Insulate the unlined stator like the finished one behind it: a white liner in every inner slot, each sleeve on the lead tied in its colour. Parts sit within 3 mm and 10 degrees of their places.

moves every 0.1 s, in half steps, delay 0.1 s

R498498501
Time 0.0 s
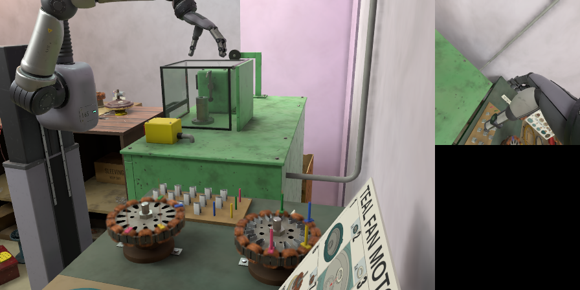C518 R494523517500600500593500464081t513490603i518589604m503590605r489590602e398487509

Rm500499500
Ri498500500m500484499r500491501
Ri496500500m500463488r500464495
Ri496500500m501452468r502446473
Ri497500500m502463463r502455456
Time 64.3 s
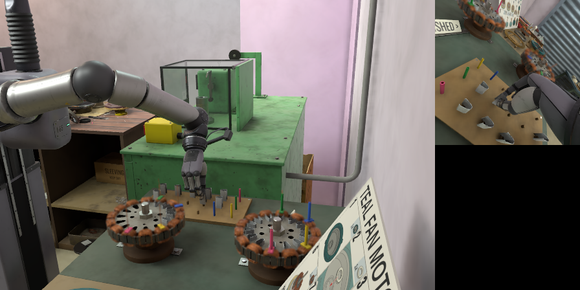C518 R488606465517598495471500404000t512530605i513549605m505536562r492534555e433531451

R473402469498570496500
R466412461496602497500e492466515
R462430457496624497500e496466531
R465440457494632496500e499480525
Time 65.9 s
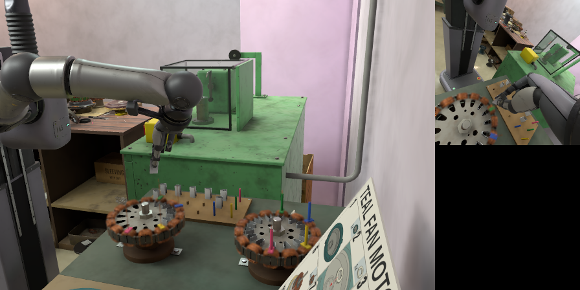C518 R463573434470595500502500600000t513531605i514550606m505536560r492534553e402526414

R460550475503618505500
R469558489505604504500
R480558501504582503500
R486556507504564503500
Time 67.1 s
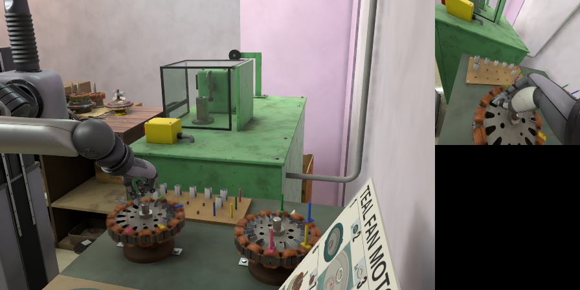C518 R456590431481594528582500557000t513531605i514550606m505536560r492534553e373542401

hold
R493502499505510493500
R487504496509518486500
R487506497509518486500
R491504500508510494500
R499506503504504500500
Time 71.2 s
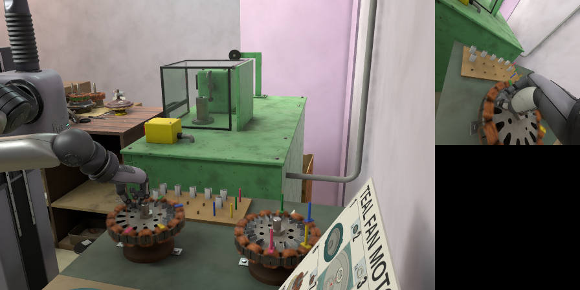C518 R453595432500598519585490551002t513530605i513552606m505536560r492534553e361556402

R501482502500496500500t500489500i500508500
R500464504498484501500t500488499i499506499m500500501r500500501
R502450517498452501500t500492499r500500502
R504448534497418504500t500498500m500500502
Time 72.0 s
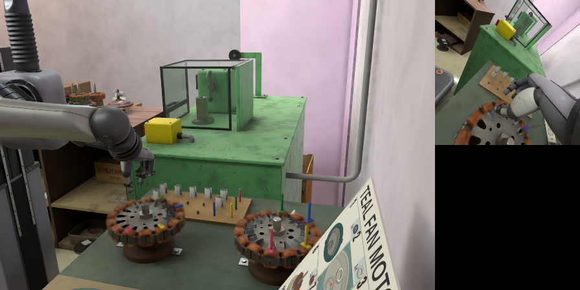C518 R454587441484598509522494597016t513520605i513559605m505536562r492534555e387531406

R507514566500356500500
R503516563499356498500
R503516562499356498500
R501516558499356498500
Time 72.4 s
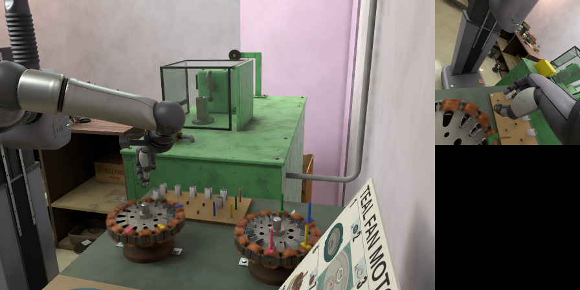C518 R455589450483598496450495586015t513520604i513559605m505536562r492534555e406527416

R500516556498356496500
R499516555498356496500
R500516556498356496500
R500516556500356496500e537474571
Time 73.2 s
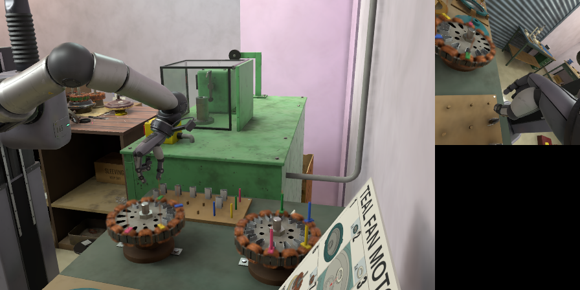C518 R456596468509598485421498439015t513520604i513559605m505536562r492534555e426521442

R500534536504408498500
R499536525502428499500
R498534514502452499500
R499528507500472500500
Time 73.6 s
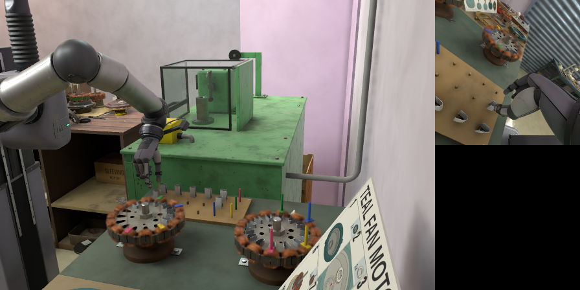C518 R457602474516598493463500407015t513520604i513559605m505536562r492534555e427520446

R499518503500486500500
hold
hold
R498500501
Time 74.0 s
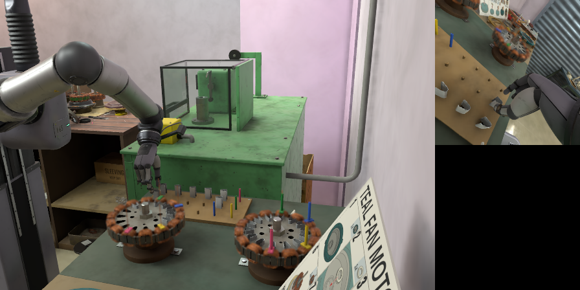C518 R457605475517598495472500404015t513520604i513559605m505536562r492534555e428521446

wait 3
R498510501t500505500i500496500
R499520503
R499522503i500496500
R499516503t500504500i500495500
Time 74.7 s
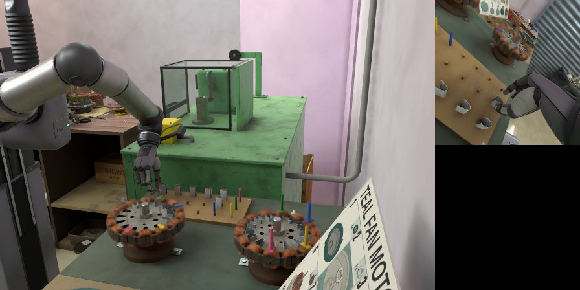C518 R457607475517598495472500404011t513523604i513557605m505536562r492534555e428522446

R499508503t500504500
Rt500504500i501495500
Rt500504500i501495500
Rt500504500i501495500
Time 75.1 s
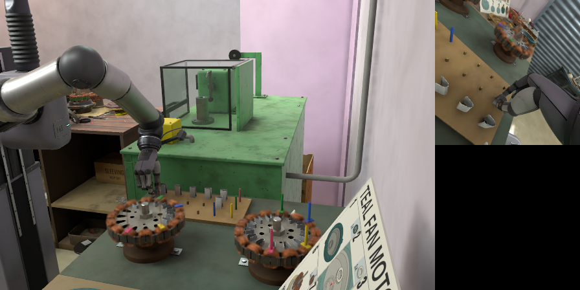C518 R457609475517598495472500404004t513527604i513552605m505536562r492534555e429523447

Rt499504500i500495500
R500496500500502500500t500501499i500498499
R500480500500506500500t500503499i500497499m500500499r500500499
R499460498500514500500m500500498r500500498
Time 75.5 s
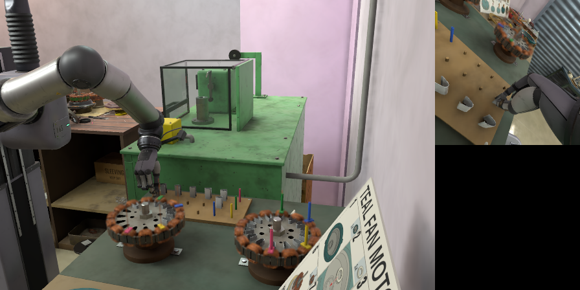C518 R457609475517598495471500404001t513529605i513549606m505536562r492534555e429523447

R498436492499542498500t500505499i500497499
R497424481498576496500m500500498r500500498
R498426465497608495500
R499436454495628496500
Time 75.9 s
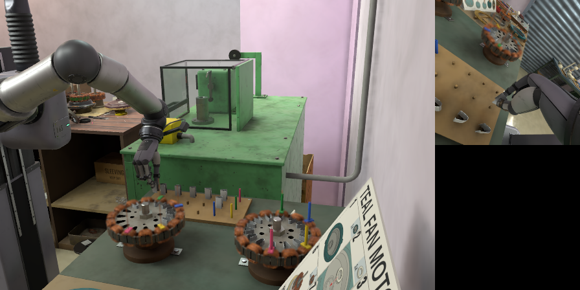C518 R456600473516598491452500412000t512530605i513549605m505537561r492534553e427520445

R498450443494638496500
R497462438492640497500
R497472437491640500500
R498478436491642500500
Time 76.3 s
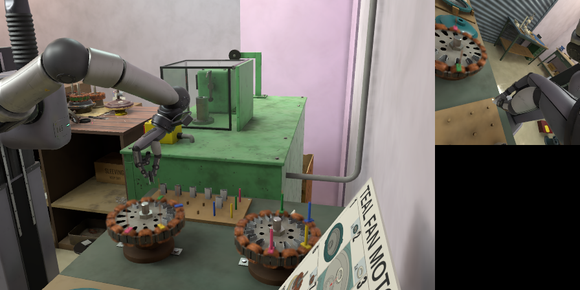C518 R456591464506598479404500472000t512530605i513549605m505537560r492534553e424519440

R497482434492642502500
R498484431493642504500
R497484429494642505500
R496484428494640505500
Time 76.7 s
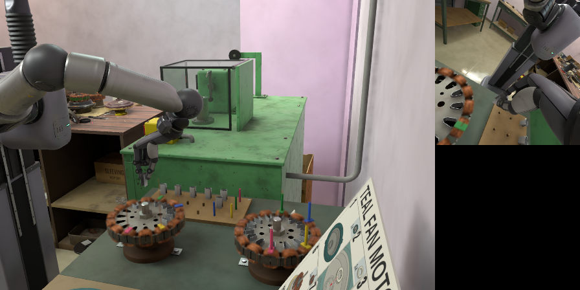C518 R455587450483596479421500562000t512530605i513549605m505537560r492534553e415522426

R496486426495638507500e410528413
R495486424497634508500e400534414
R493488425499624507500
R492494428501610506500
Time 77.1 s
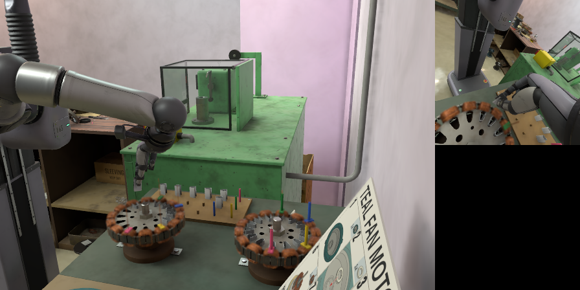C518 R454585438469595497492500600000t512530605i513549605m505537560r492534553e399526412

R491508444500590504500
R490522458502570504500
R491530478501544502500
R493528490501524502500
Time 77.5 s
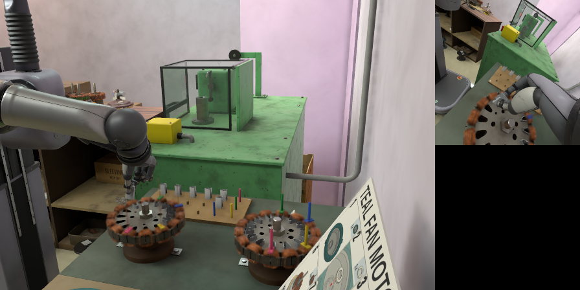C518 R453586429469594513539500592000t512530605i513549605m505537560r492534553e388530406

R496518500498510501500
R497510504
hold
R499500503
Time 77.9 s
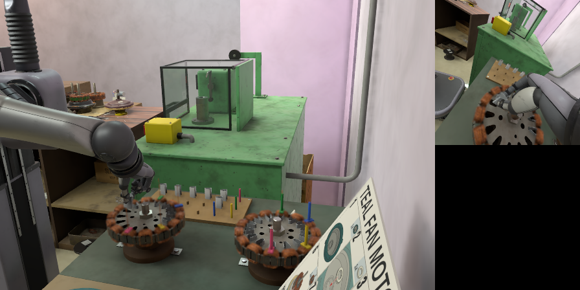C518 R452590428470594517549500587000t512530605i513549605m505537560r492534553e385532405

hold
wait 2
R496502497504508498500t501503499m500500499
R493504495507514496500
R493506495508514498500
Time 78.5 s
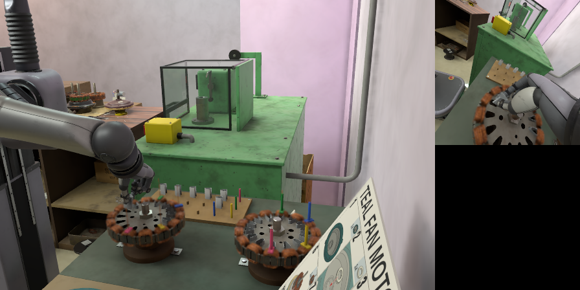C518 R452590428470594517550500587000t512530605i513549605m505537560r492534553e384532405

R495506498505508502500
R498506501
R501506502503500505500
R503504501502500504500
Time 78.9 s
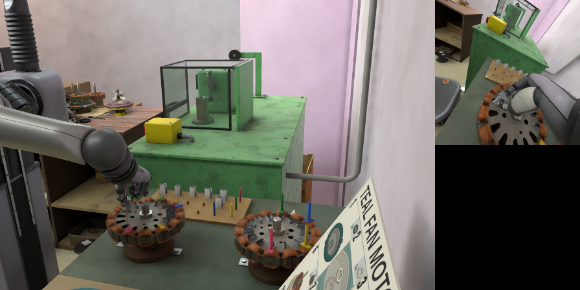C518 R451592427472593522555497583000t513530604i513549605m505537559r492534553e382535404

R503502501500500500500
R499502503495500491500
R496502505490500485500
R491502505486500478500
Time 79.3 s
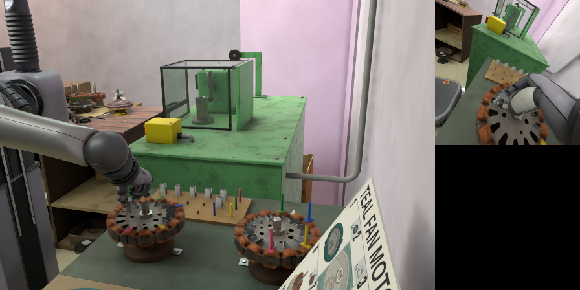C518 R451592427472593523555497583000t513530604i513549605m505537559r492534553e382534404

R490500507485500476500
R490500507489500479500
R494502505492500484500
R496502505
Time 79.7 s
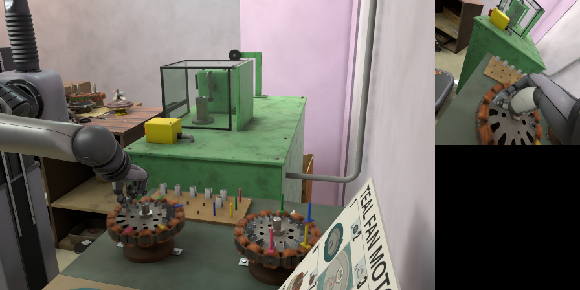C518 R450592428485598515555496584000t513530604i513548605m505537559r492534553e373540402

hold
hold
hold
R502494499503500505500
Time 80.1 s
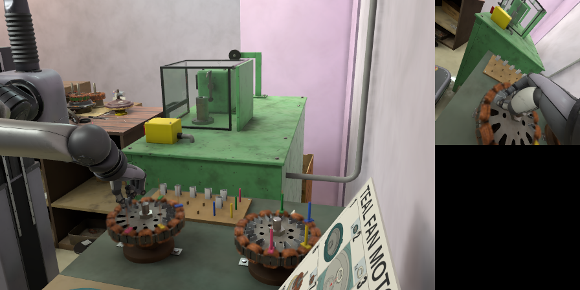C518 R450593428488598514555495584000t513530604i513548605m505537559r492534553e372541401

R505490497505500511500
R509488495510500520500
R512488496513500525500
R510492497513500520500
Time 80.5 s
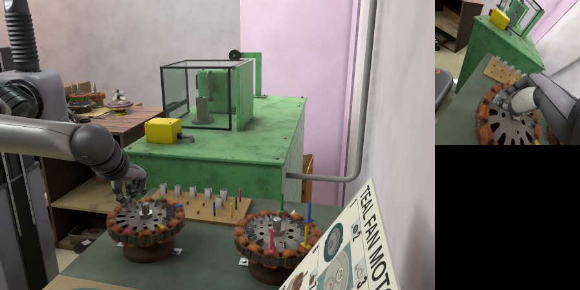C518 R450592427482597516555496584000t513530604i513548605m505537559r492534553e375538402

R507494501509500513500
R503496501503500505500
hold
hold
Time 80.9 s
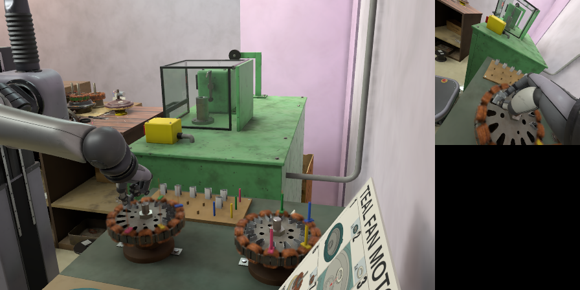C518 R452591427473594522555496583000t513530604i513548605m505537559r492534553e382534404

hold
hold
R500502500506498508500
R504504498513496516500
R505508497518496522500e550510510
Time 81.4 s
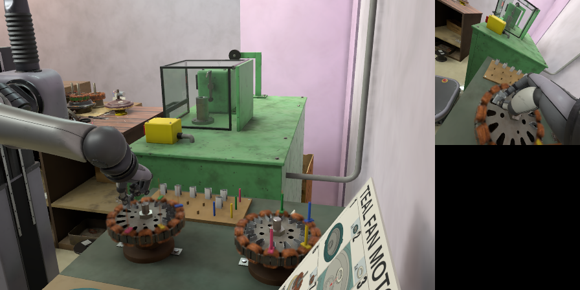C518 R452591427472593522555497583000t513530604i513548605m505537559r492534553e382534404

R508508498519496524500e550520510
R503508501515496519500e533520508
R501506502508498512500e522514504
R499506503504500507500t499502499i501496499
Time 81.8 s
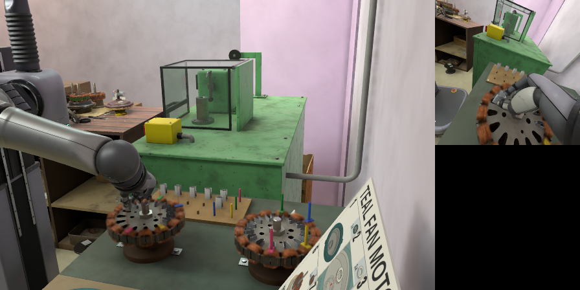C518 R452592426459586531553495584000t513530604i513548605m505537559r492534553e391536406

R499506503503500505500
R501504502e507510501
R503502501500500500500e501516497
R500502500495500491500e483510493
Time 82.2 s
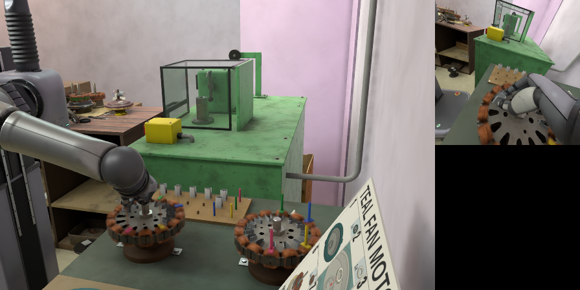C518 R452593427456584533553495584000t512530604i514547605m505537559r492534553e392537406

R496500502489500483500e469504489
R493500504486500478500
R492498506485500476500
R492498506489500479500
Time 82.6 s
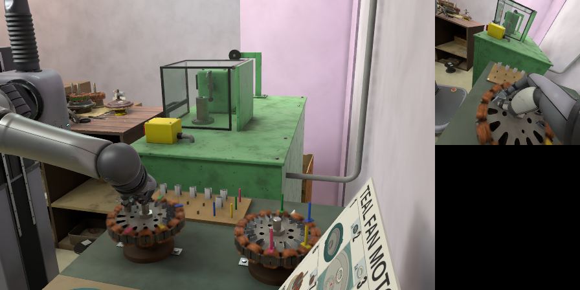C518 R452593426464589528553495585000t512530604i514547605m505537559r492534553e386539404

R492498506492500484500
Rt501504500i500498500
hold
hold
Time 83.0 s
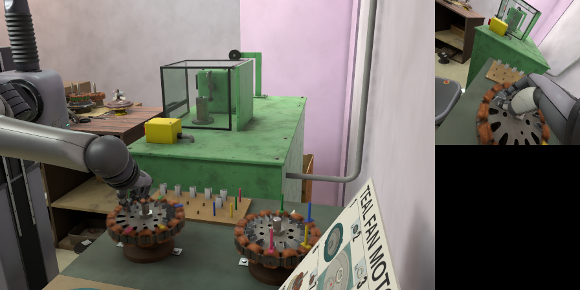C518 R451593427472593524552494585000t512530604i514547605m505537559r492534553e382539403

hold
hold
hold
R499502503
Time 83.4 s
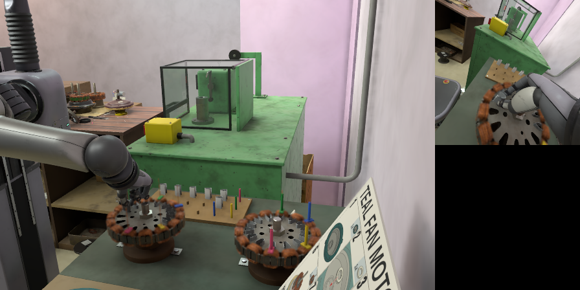C518 R451593427472593523552494585000t513531605i514548606m505537559r492534553e382540403

R499506503
R499508503
R498508501
hold
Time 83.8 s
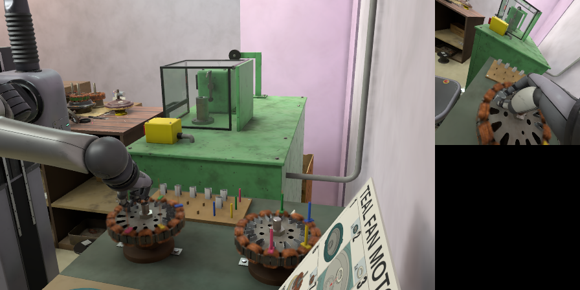C518 R451594427472593524552494585000t513531605i514548606m505537559r492534553e382540403

hold
hold
R499500503t500501499
R499502503t500501500i500499500
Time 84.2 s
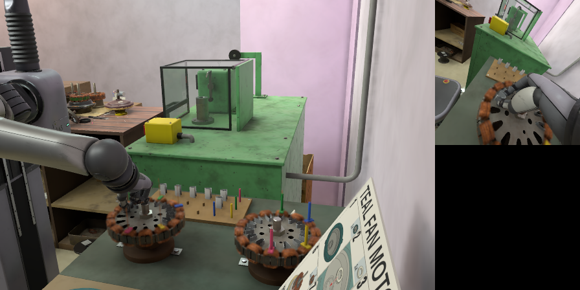C518 R451595427472593524552494585000t513531605i514548606m505537559r492534553e382540403

Rt500499500i500501500
Rt500498500i500502500
Rt500496500i500504500
Rt500495500i499505500
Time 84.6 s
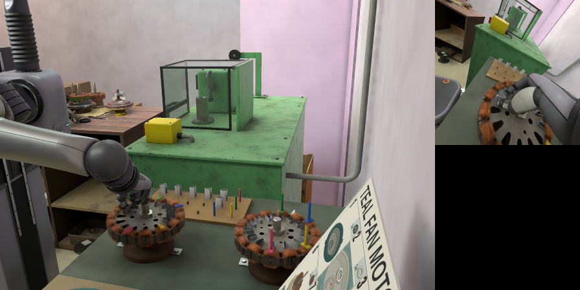C518 R451595427472593524552494585001t513530605i513550606m505537559r492534553e382540403

Rt500488500i499509500m500500502r500500501
R501496502t500488499i499507499r500500502
R501480502500496500500t500489499
R503460505499488498500t500497500i500507500m500500502r500500502
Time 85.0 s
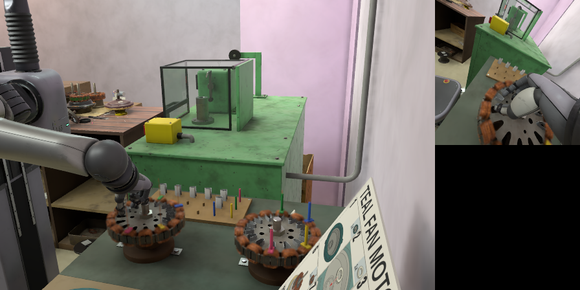C518 R451595427472593523552494585014t513519604i513554605m505537561r492534554e382540403

R510436511499460498500t500502500i500505500
R521424519496428497500t500503501i500501500
R539432532495398496500i500499500
R554450549496378493500
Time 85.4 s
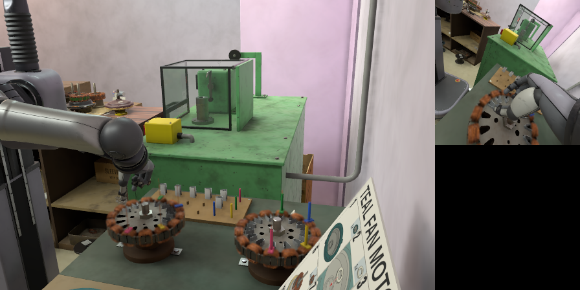C518 R454584429468594511520495598017t513519605i513560605m505537562r492534555e394533408

R562474556498368492500t500501500
R562492558501364493500
R558508556501362493500e624502623
R554516553504362494500e602488632
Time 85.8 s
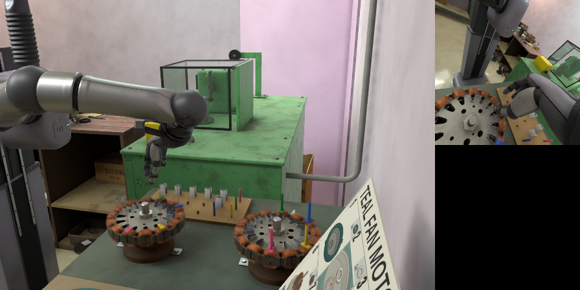C518 R463581436472595489453496588016t513520605i513559605m505537562r492534555e414530421

R552520549505362493500e576480625
R552520548506362495500
R550522544506360495500
R550526544507360496500e520476569
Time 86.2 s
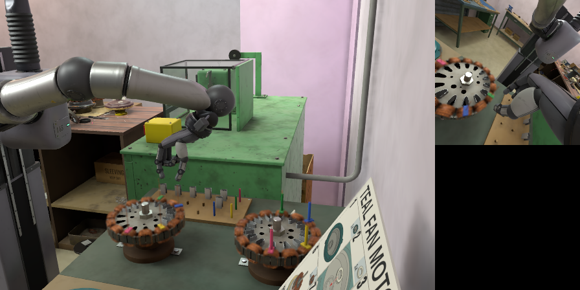C518 R475585444494597475401497516016t513520605i513559605m505537562r492534555e430528445

R552528543508362498500e509468556
R554528544509364500500
R560530546508366503500
R563532548508372503500
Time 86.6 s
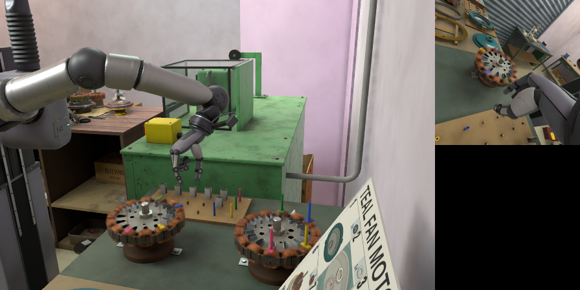C518 R483590451510598481415499447016t513520605i513559605m505537562r492534555e432524452

R565536548506388504500
R562540547504408503500
R552548541501440502500
R539552532
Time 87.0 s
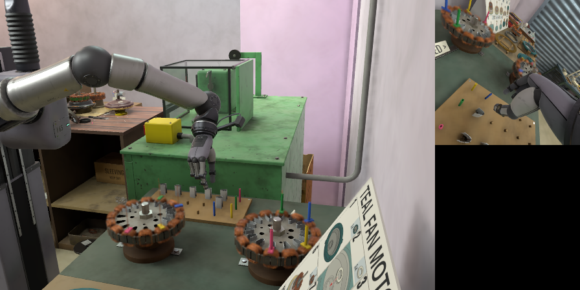C518 R495597459516598493464500407016t513520605i513559605m505537562r492534555e432524456

R522546520
R510534511502498499500
R502520504
R498510501
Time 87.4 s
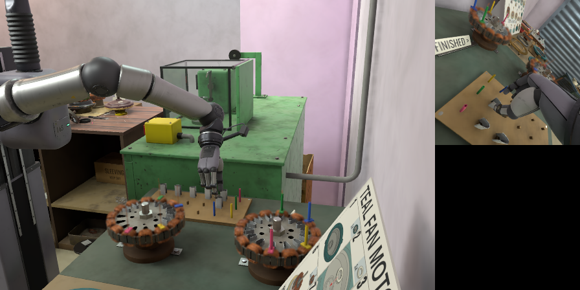C518 R499605462516599495472500404016t513520605i513559605m505537562r492534555e435531460

hold
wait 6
R498496501
hold
hold
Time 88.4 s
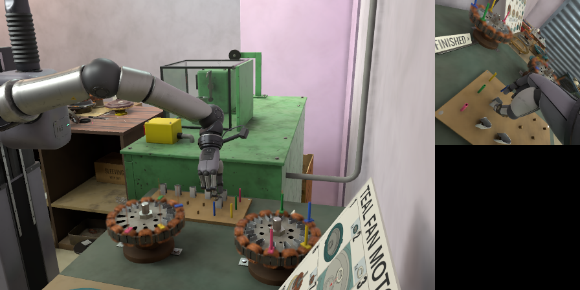C518 R499605462517599495472500404016t513520605i513559605m505537562r492534555e435531460

hold
R496508502t500504500i500496500
R496518502t500505500
R496522502i500495500
R498516501t500505500i500495500
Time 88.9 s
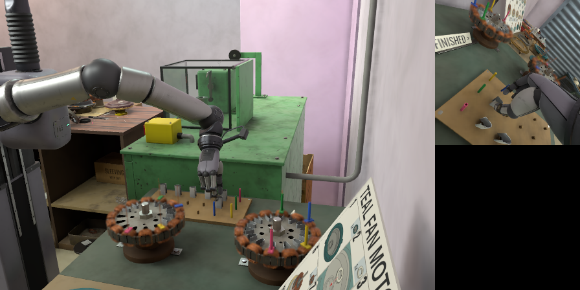C518 R499607462517599496472500404011t513523605i513556605m505537562r492534555e436532460

Rt500504500i500495500
Rt499504500i500495500
Rt499505500i500495500
Rt500505500i501495500
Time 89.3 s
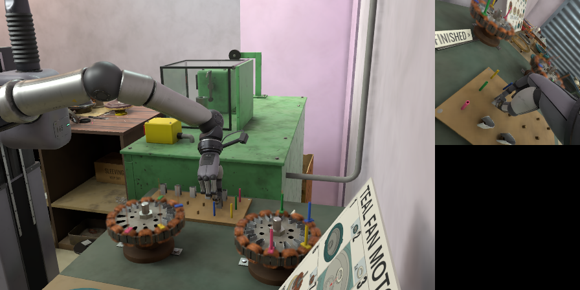C518 R499609462517599495472500404004t513527605i513551605m505537562r492534555e436533460

Rt500505500i501495500
R499496503t500503499i500497499
R498480501m500500498r500500499
R497456499500504500500i500497498r500500498
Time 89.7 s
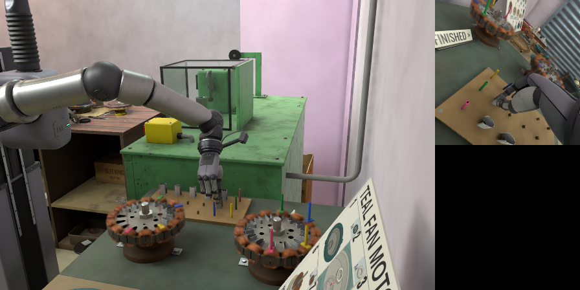C518 R499608462517599495472500404001t512529605i513549606m505537562r492534555e436532460

R486422489499516498500m500500497
R470400477499534498500
R450398460498566496500
R436410450496596497500
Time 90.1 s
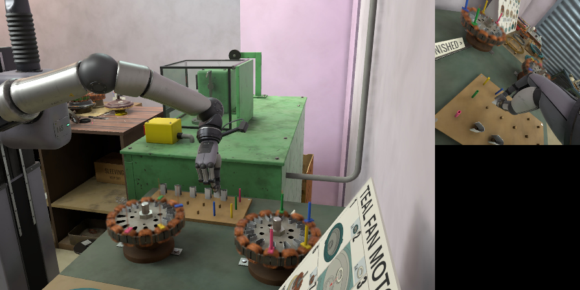C518 R496596460517598493460500408001t512529605i513548605m505537559r492534553e433524457

R430428442495618496500
R427444441494628496500
R429454440492634497500
R430460442491636500500
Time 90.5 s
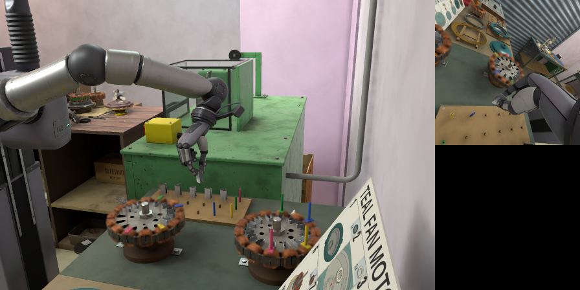C518 R486584451512598483417501445001t512529605i513548605m505537559r492534553e431523453

R432464443492636502500e482502451
R434466442492636502500e472494442
R433470440491636505500e456488428
R428476438491636505500e441482411
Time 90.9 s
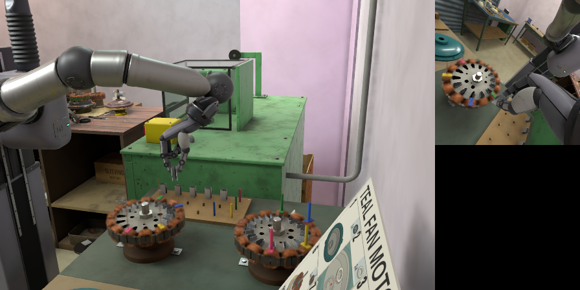C518 R474578440495597475402500522001t512529605i513548605m505537559r492534553e428523444

R424490436493634508500e421488395
R423506438495630507500e399498383
R428526447497616508500e390518383
R436544459499600507500e392532396
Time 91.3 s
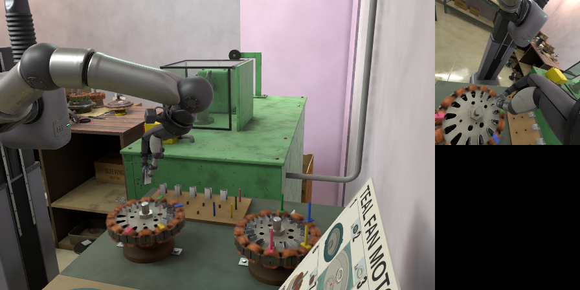C518 R461576429474595484448500585001t512529605i513548605m505537559r492534553e416521427

R453554475498578505500e410540421
R469558487500560504500t501504499i500498500r500501499e431538445
R482548496499538503500
R488536499498520501500
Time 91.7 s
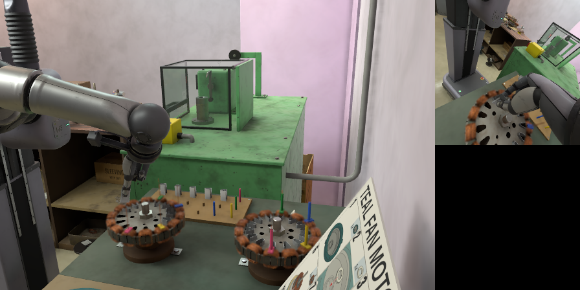C518 R451586423466594500500500600001t512530605i513549605m505537559r492534553e398528411

R494520501498508501500
R496510502500504500500
hold
hold
